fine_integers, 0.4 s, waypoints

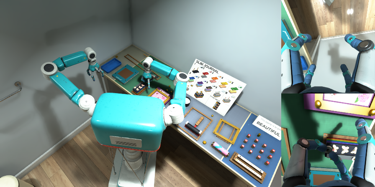R 491 -65 93, -1 -1 -100, -29 96 -1, 12, tips 0 -13 111, 76 0 122, 0 12 111, -75 0 121. L 404 344 208, -1 0 -100, -100 0 1, 93, tips 0 53 123, 53 0 124, 0 -53 123, -54 0 123. Base. Camera -537 -152 1194, 63 9 -77, 13 -99 -1
49080,-6518,9271,4609,-30993,116,1151,0,-1278,11095,7574,0,12155,0,1214,11149,-7511,0,12141,40380,34371,20754,22183,-22211,-96,9308,0,5328,12313,5336,0,12352,0,-5320,12332,-5374,0,12347,0,0,0

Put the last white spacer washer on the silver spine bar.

52908,3062,8839,5513,-30942,89,0,0,-704,10699,7582,0,12147,0,318,10590,-7519,0,12134,40377,34409,20764,22181,-22204,-82,9353,0,5375,12324,5383,0,12352,0,-5287,12334,-5378,0,12345,-2,0,0
